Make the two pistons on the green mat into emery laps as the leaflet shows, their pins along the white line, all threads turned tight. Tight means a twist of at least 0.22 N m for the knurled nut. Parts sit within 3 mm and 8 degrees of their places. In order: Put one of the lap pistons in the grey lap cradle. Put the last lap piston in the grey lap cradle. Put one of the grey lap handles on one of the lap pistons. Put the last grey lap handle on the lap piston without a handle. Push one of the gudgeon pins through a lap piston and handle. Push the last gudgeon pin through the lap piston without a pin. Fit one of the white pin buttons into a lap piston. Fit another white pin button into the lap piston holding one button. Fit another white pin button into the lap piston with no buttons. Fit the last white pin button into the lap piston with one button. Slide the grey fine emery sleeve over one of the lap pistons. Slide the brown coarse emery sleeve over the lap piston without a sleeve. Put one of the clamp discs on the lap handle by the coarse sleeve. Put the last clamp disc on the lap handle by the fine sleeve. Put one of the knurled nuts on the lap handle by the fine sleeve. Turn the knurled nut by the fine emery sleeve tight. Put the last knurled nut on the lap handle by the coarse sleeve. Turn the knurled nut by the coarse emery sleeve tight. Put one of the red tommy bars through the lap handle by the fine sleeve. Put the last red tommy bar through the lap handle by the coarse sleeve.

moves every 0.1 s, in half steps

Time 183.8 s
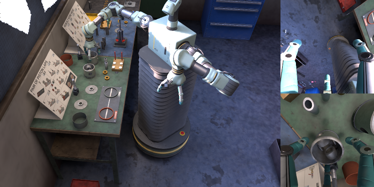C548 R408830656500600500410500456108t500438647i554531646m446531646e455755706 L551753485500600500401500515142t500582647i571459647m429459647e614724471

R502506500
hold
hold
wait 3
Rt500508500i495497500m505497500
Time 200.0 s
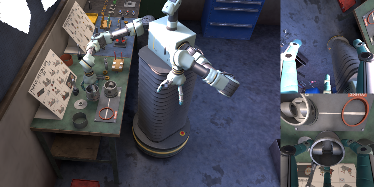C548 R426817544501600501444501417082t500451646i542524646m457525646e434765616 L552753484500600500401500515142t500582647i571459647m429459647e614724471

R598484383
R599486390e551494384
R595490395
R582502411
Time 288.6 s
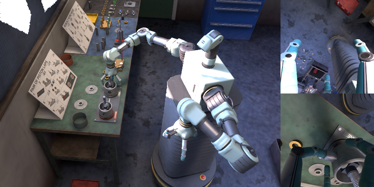C548 R454836585500600493493493400071t500489626i552530639m449529638e513760625 L553753406500600500413500550142t500582647i571459647m429459647e606724370

Ri504503501m496502501
R502498498i504502501m496502501
R502500498i504502501m496502501
R501502496i504502501m496502501
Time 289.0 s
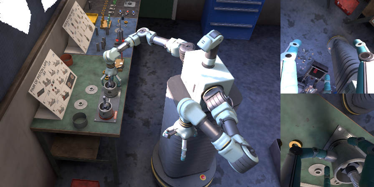C548 R454836584500600493493493400078t500489626i557533640m444532640e513760625 L553753406500600500413500550142t500582647i571459647m429459647e606724370

R501504496496500501500i504502501m496502501
R501506494491500502500i504502501m496502501
R502504492481500502500i504502501m496502501
R502498488469500502500i503502501m496502501
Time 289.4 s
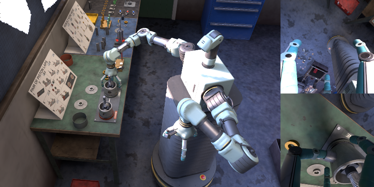C548 R454838583499599486494486401086t500489626i562535641m438534641e513761625 L553753406500600500413500550142t500582647i571459647m429459647e606724370

R500494488461502502500m498502501
R501494486458502504500
R501492486458502504500
R499492484460500504500
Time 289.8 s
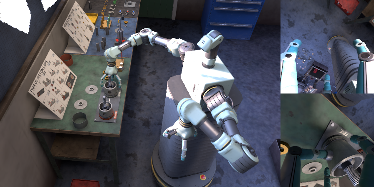C548 R454837580498593464493464407088t500489626i563536642m437536642e517763628 L553753406500600500413500550142t500582647i571459647m429459647e606724370

R498494481467500503500i500500501m500500501
R499494475475500503500
R499496473481500502500
R499496473485500503500
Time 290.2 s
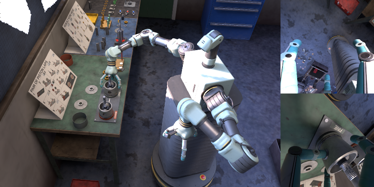C548 R453836576497587451494451413088t500489625i564536642m437536643e519765629 L553753406500600500413500550142t500582647i571459647m429459647e606724370

R501496478489500502500
R501496484
R502496490496500501500
hold
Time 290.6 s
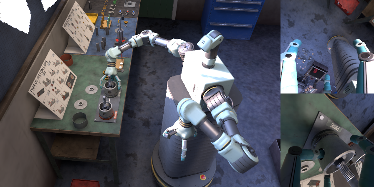C548 R453836573496585447494447415088t500489625i563536643m437536643e519767629 L552753406500600500413500550142t500582647i571459647m429459647e606724370

hold
R503496505
R505498526
R505498546
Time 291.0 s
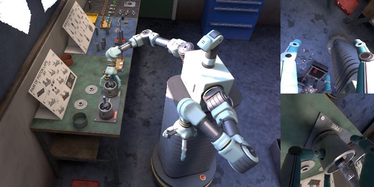C548 R453836575496585447494447416088t500489625i563536643m437536643e519767630 L552753406500600500413500550142t500582647i571459647m429459647e606724370

R505498544i500500501m500500501
Ri499500502m501500502
Ri498499503m502499503
Ri498499503
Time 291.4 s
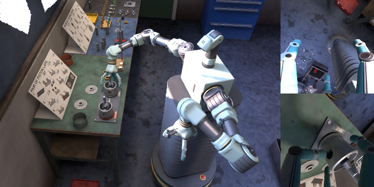C548 R454836579496585447494447416087t500489625i563536645m438536645e521766631 L553753406500600500413500550142t500582647i571459647m429459647e606724370

Ri500500502m500500502
hold
hold
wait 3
R503490513t500481508i492495500m508495500
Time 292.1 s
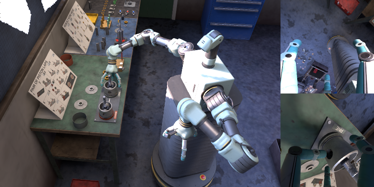C548 R454836579496585447494447416088t500489626i563536646m437536646e521766631 L553753406500600500413500550142t500582647i571459647m429459647e606724370

R502484529t500483507i489493500m511494500
R502480558t500487505i489494500m511494500
R503482584i489494500m511494500e510484512
R504486609506496501500i489494500m511494500
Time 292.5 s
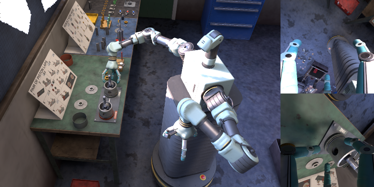C548 R454834589496585447494447415077t500472633i549528646m452528646e523765633 L553753406500600500413500550142t500582647i571459647m429459647e606724370

R503488623515488505500t500498502i489494500m511494500
R502490627532474511500t500492507i489494497m511494497
R503490625550458515500t500489508i489494493m510494493
R501488621565446513500t500491506i489494489m511493489
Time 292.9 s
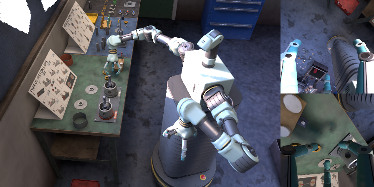C548 R454833611498593463511464407061t500463640i534520641m466520641e524762635 L553753406500600500413500550142t500582647i571459647m429459647e606723370

R502490619569440510500i489493490m511493490
R501492621562446507500i490494493m510494493
R503494625549456502500t500503499i499499500m501500500
R503502623533472501500t500511495i494496495m506497495
